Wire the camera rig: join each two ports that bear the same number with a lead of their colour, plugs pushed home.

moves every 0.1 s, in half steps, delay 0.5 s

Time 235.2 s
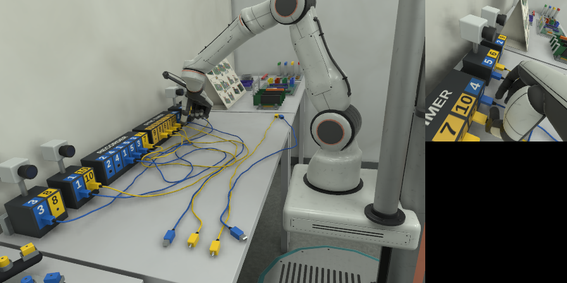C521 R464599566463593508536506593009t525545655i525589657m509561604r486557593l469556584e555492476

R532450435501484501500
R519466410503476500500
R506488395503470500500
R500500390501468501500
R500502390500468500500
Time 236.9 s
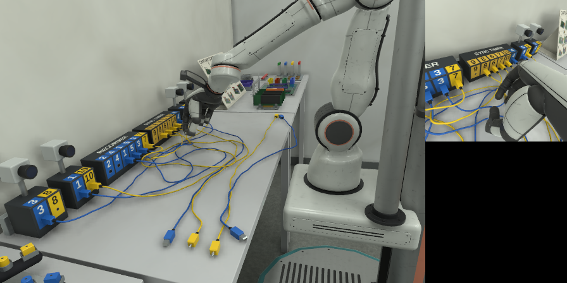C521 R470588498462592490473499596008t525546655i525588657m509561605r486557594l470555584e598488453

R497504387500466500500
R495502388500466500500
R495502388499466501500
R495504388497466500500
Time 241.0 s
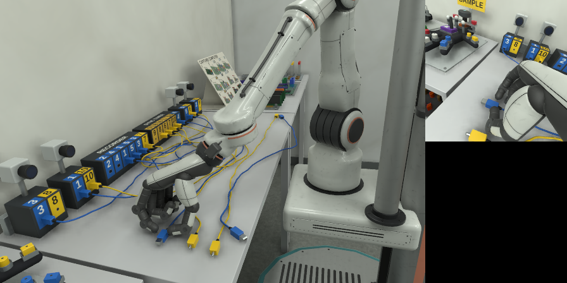C521 R463607390482592466405493530008t525546655i525588657m509561605r486557594l470555584e574487451

hold
hold
Rt500504500i501495500
hold
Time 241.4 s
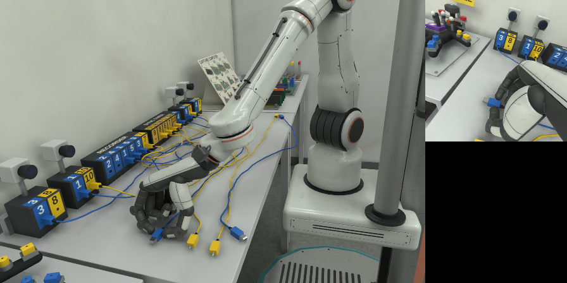C521 R462607390481593467408495539008t525546655i525588657m509561605r486557594l470555584e571487449

Rt500504500i500495500
Rt500503500i500495500
Rt500501499i500497499m500500499r500500499
Rt501504497i501495497m500500496r500500496l500501497
Rt501507496i502492495m500500495l501501496
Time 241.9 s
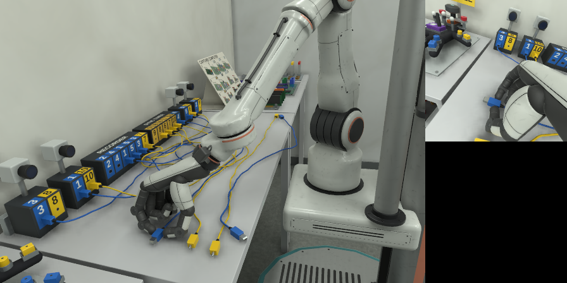C521 R462607389481593468408495539004t525548655i526586657m509561605r486557594l470555584e571487449

Ri501493496m500500495r500500496
Rt501508497i501492497m500500495r500500496l501501496
Rm500500496r500500496
Rm500500496r500501496l500501497
Rm500500496r500501496l500501497
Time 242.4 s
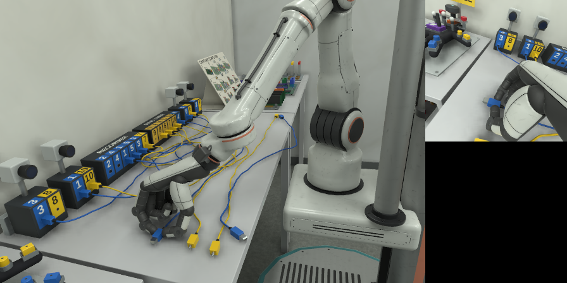C521 R462607389481593467408495539001t525549654i526582657m509561603r486557593l470555584e571487449

Rm500500496r499501496l500501497
R499486504t501511495i502490495m500501496r499501496l500501497
R498462509t501512495i502489495m500501497l500501497
R494440522500508500500t501513494i502488494m500502498r500502497
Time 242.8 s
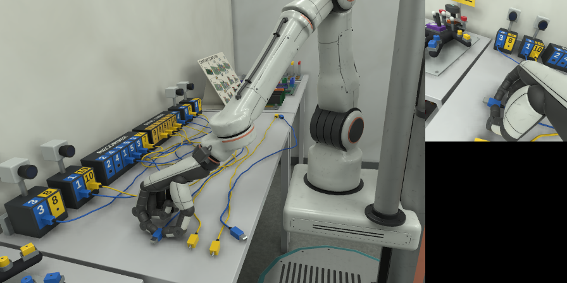C521 R462607389481593468408495539000t525550654i526582656m509562597r486557587l470557578e571487449

R489432539500518500500t502513495m500502498
R483444552500526500500
R482468559501534499500r499502499
R482488559503538497500
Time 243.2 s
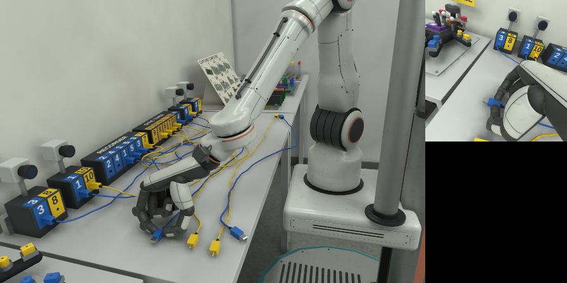C521 R462607390481593468408495539000t524550654i526581656m509562592r486558582l470558575e572487449

R482496559501540499500
R481500561501540499500
R481500561501540499500
R481500561503538497500
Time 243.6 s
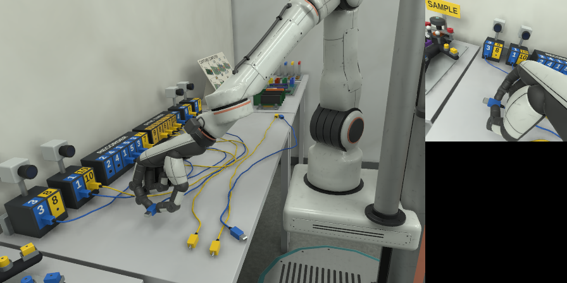C521 R459594397477592470413495549001t524550654i526582656m509564589r486560580l469559572e578486454

R481500561503538497500
R480500558501540499500
R479500559503540500500
R479500559503540500500
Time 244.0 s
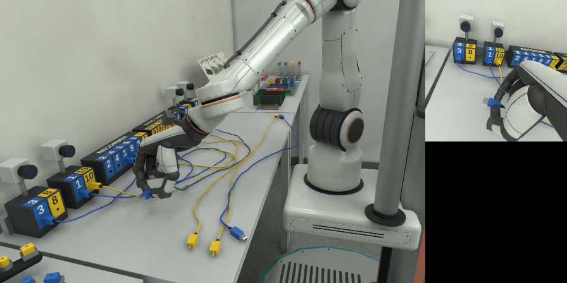C521 R455592410471593477431496572001t524550654i526582656m509564589r485561579l469559572e576487453

R481500561503540497500
R481500561503540497500
R479500559503540500500
R479500559503538500500
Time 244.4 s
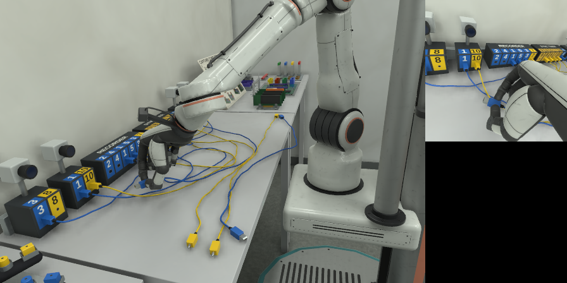C521 R450592423468594486454497589001t524550654i526582657m509564589r485561579l469559572e570487450

R479500559501538499500
R476502559501540499500
R473504560501540499500
R466510558503538497500
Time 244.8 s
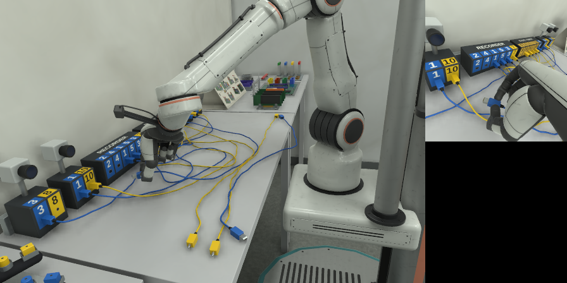C521 R446592436467594497481497598001t524550654i526582656m509564589r485561579l469559572e561489447

R456516558503536497500
R452524548503530500500
R454524534501520501500
R466518520501512501500
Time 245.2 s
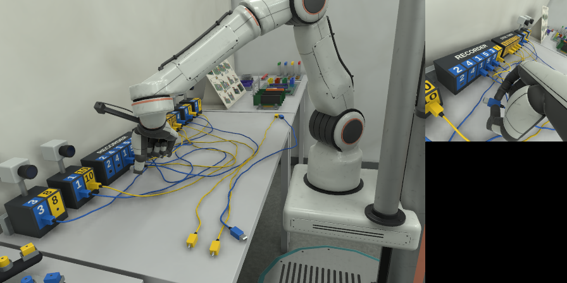C521 R441593449469595507510496599001t524550654i526582656m509564589r485561579l469559572e550493445

hold
hold
R503496500
hold
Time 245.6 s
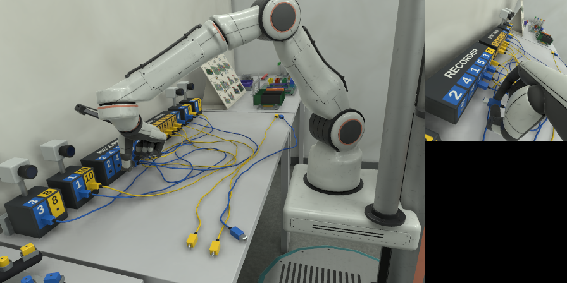C521 R432596461474595515536495593001t524550654i526582657m509564589r485561579l469559572e534501444

R501498501
R499496501499502501500
R495496503497504503500
R493498505
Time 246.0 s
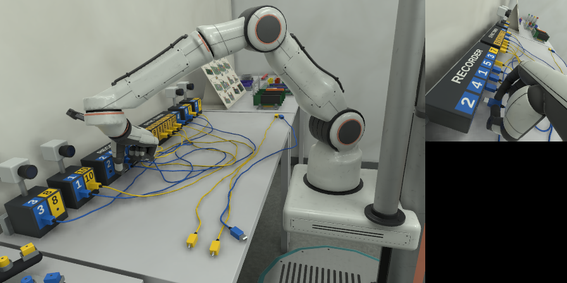C521 R428599463475595517541494591001t524550654i526582657m509564589r485561579l469559572e528506443

R493500505
R493498505
R495498503
R493498505
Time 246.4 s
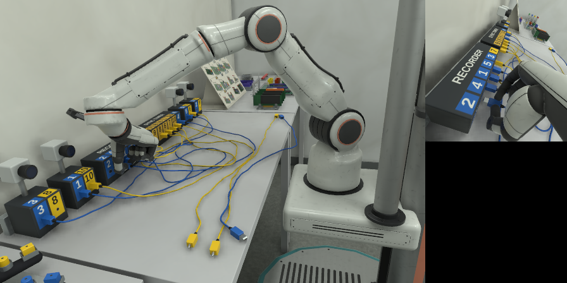C521 R427599463474595517542495591001t524550654i526582657m509564589r485561579l469559572e528506443

R489498506
hold
R493500505
hold
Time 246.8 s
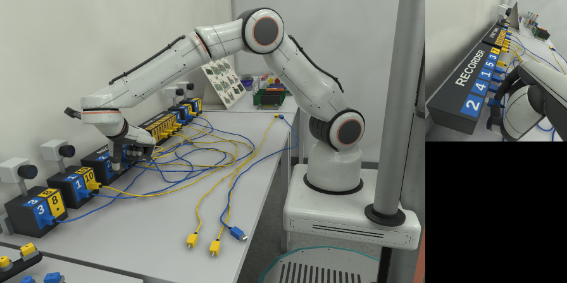C521 R425599464474595517543496590001t524550654i526582657m509564589r485561579l469559572e527507444

hold
R499500501t501507497i501493497
R501498501t500501500i500499500
Rt500499500i500501500
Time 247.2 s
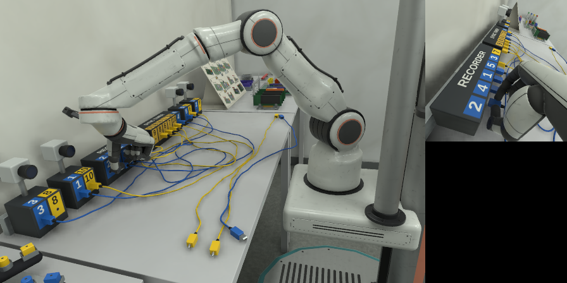C521 R424598464474595517543496590001t524550654i526582657m509564589r485561579l469559572e526508444

R503498500t500498500i500501500
R515500495503496503500t500498499i500502499
R529500489506490505500t501497500i500503500
R529502489507486507500t500497500i499504500
R521502492506488505500t500498500i499502500
R511502497503494503500i500501500m500498506r500497504l500500503
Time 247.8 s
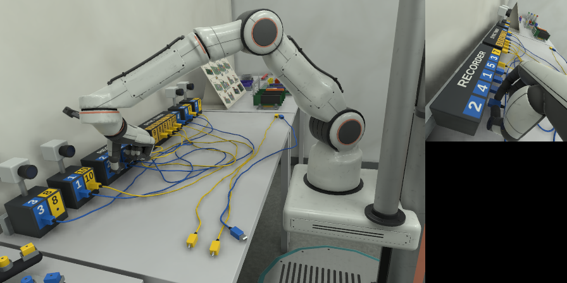C521 R424598464473595517543496590003t523549655i525583657m509564589r485561579l469559572e526507444

Rm500497510r501496505l500499505
Rt501500500m500497511r501498509l501496506
Rm500500509r501499506l501498507
Rm500500503r500500503l500500504
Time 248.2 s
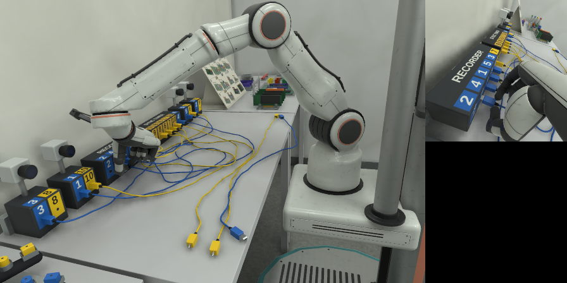C521 R428599463469593519537494593008t524546655i525586657m509564589r485561579l469559572e531503443

Rm500500503r499500503l500501504
R504498501m500500503r499500503
hold
Rr500500503l501499501
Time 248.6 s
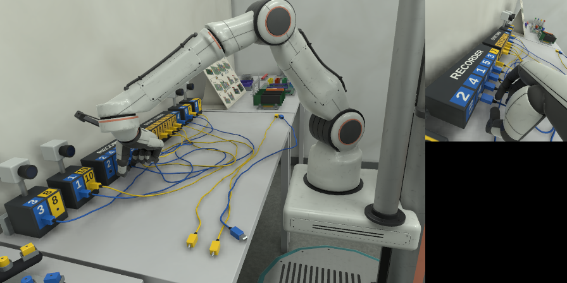C521 R429599462468593519535493594008t524545654i525587657m509561598r486557585l469557577e533502443

hold
Rl501499501
hold
R503498503
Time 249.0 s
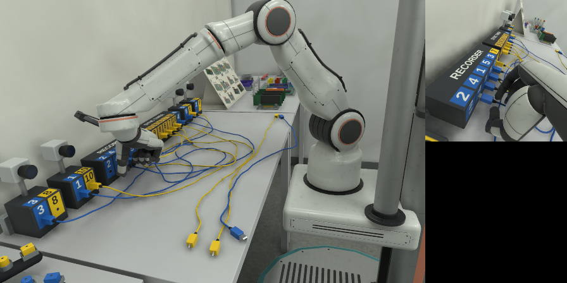C521 R429599462468593519535493593007t524545654i525587657m509561604r486557591l469557583e533502443

R505498507
R506500508
hold
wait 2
R501498501t500505500i500495500
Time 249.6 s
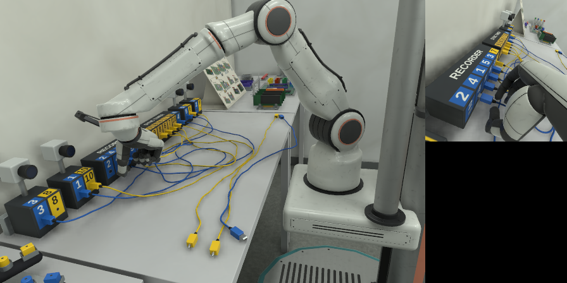C521 R429599462468593519535493594008t524545654i525587657m509561605r486557594l470555585e533502443

hold
Ri501495500
R501498501t500503500i501494499
hold
Rt500503500i500495500
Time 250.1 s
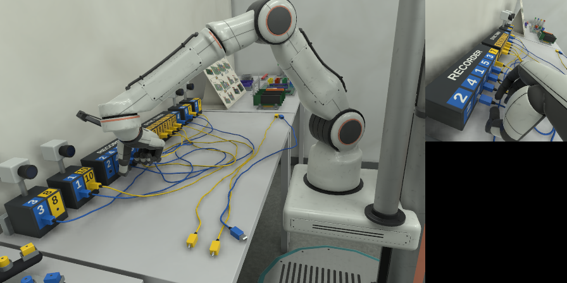C521 R430600463468593519535493594007t524546654i525587657m509561605r486557594l470555585e534502443

Rt500503500i500496500
Rt500504500i500496500
Rt500504500
Rt500504500
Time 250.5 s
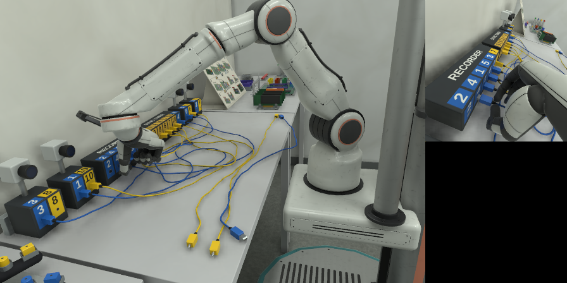C521 R430600463468593519535493594000t524551654i526580657m509561605r486557594l470555585e533502443

Rt501503498i501496498
Rt502511494i503488493m500501497r500500497l500501497
Rt503518489i504481487m500499495r500500496l501500496
Rt503521488i504479486m500500495r500500496l501501496
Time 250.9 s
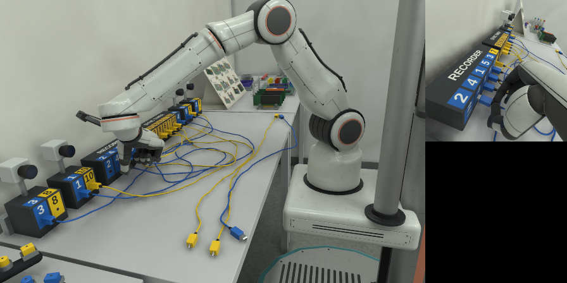C521 R430600463468593519535493593000t524555655i526576657m509561605r486557594l470555585e533502443

Ri503477485m500500495r500500496l501501496
Rm500500495r500500496
Rm500500496r500501496l500501497
R500498500m500500496r500501496l500501497
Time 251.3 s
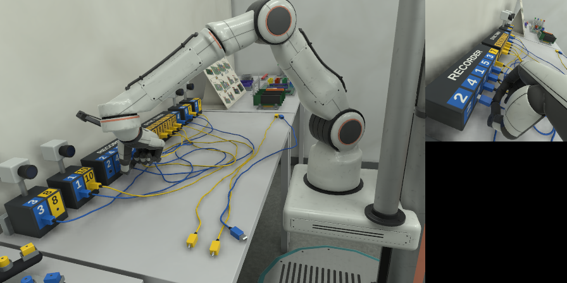C521 R430600463468593519535493593000t525556655i528576658m509562603r486557592l470556583e533502443

R496496502m500500496r500501496l500501497
R487494502m500500496r500501496l500501497
R480494504
R475494507m500502498r499502498l500501497
